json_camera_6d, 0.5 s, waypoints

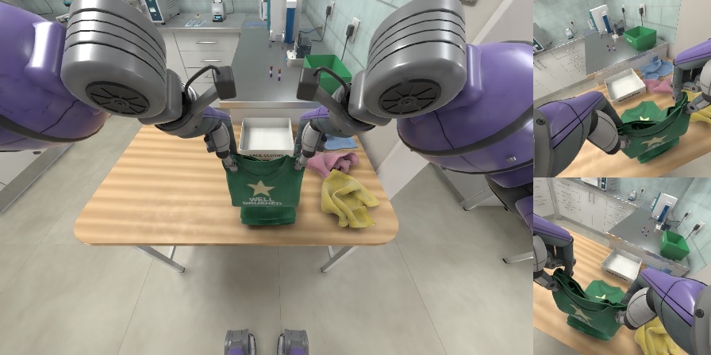R 62 -30 357, -24 72 65, -2 -67 74, 0, tips 15 39 124, 17 55 124, 6 45 62, -10 43 56. L -66 -30 357, 24 72 65, 2 66 -75, 0, tips 16 -35 124, 16 -54 123, 7 -45 63, -10 -43 56. Base. Head 0 52. Camera 1311, 0 -62 -78
{"right": {"position": [0.062, -0.030, 0.357], "rotation": [-0.971, -0.166, -0.174, -0.019, -0.670, 0.743], "gripper": 0.000, "thumb": [0.015, 0.039, 0.124], "index": [0.017, 0.055, 0.124], "middle": [0.006, 0.045, 0.062], "ring": [-0.010, 0.043, 0.056]}, "left": {"position": [-0.066, -0.030, 0.357], "rotation": [0.970, -0.194, -0.150, 0.016, 0.662, -0.749], "gripper": 0.000, "thumb": [0.016, -0.035, 0.124], "index": [0.016, -0.054, 0.123], "middle": [0.007, -0.045, 0.063], "ring": [-0.010, -0.043, 0.056]}, "base": [0.000, 0.000, 0.000], "head": [-0.002, 0.902]}

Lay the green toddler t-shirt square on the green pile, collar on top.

{"right": {"position": [0.069, -0.007, 0.365], "rotation": [-0.973, -0.165, -0.163, -0.025, -0.625, 0.780], "gripper": 0.000, "thumb": [0.017, 0.053, 0.118], "index": [0.019, 0.042, 0.119], "middle": [0.006, 0.045, 0.062], "ring": [-0.010, 0.042, 0.056]}, "left": {"position": [-0.059, -0.006, 0.364], "rotation": [0.969, -0.206, -0.136, 0.023, 0.624, -0.781], "gripper": 0.000, "thumb": [0.017, -0.050, 0.119], "index": [0.018, -0.043, 0.119], "middle": [0.007, -0.044, 0.063], "ring": [-0.010, -0.043, 0.056]}, "base": [0.000, 0.000, 0.000], "head": [-0.001, 0.902]}
